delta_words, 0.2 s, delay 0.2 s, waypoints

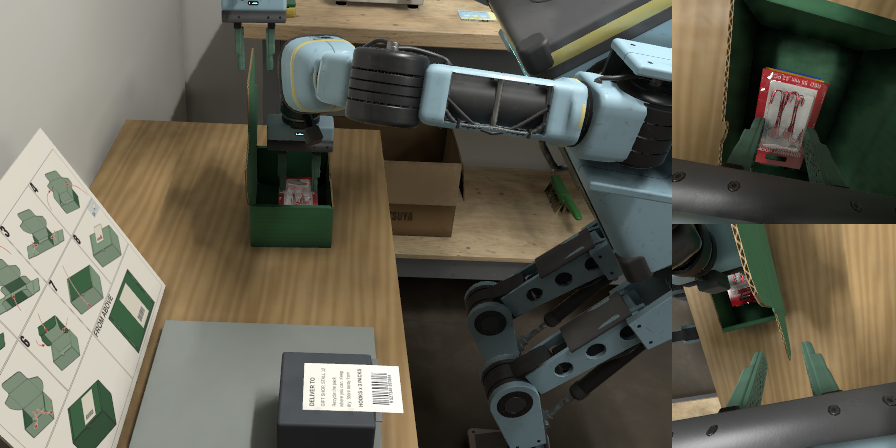R -121 502 1320, 3 98 -20, -100 3 -2, 40. L -34 666 1178, -1 100 0, -100 -1 -4, 44. Base. Camera 1450, 3 54 84, 100 -5 0

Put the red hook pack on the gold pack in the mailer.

R near 1 L down 3 near 2 tipaway 0 close 5 B500500500
